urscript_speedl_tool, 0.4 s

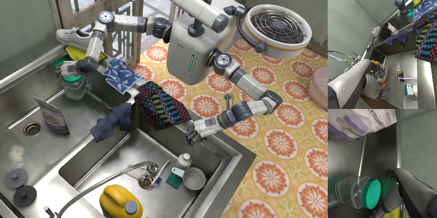R -363 1033 947, -15 78 60, -97 0 -23, 96, tips 15 -20 119, 21 113 120, 4 113 121, -13 114 118, -28 111 98. L 239 890 521, -11 98 -14, 99 12 3, 34, tips 15 -22 125, 21 -71 125, 4 -71 125, -12 -72 122, -27 -74 110. Camera 1232, 10 80 59, 99 -12 0

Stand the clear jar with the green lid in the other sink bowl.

speedl(in_tool([0.012, 0.004, 0.096, 0.00, 0.00, 0.00]), a=5) # right
rq_move(0) # right
set_thumb([0.000, 0.000, 0.000]) # right
set_index([0.000, 0.000, 0.000]) # right
set_middle([0.000, 0.000, 0.000]) # right
set_ring([0.000, 0.000, 0.000]) # right
set_little([0.000, 0.000, 0.000]) # right
speedl(in_tool([0.000, 0.000, 0.000, 0.00, 0.00, 0.00]), a=5) # left
rq_move(164) # left
set_thumb([0.000, 0.000, 0.000]) # left
set_index([0.000, 0.000, 0.000]) # left
set_middle([0.000, 0.000, 0.000]) # left
set_ring([0.000, 0.000, 0.000]) # left
set_little([0.000, 0.000, 0.000]) # left
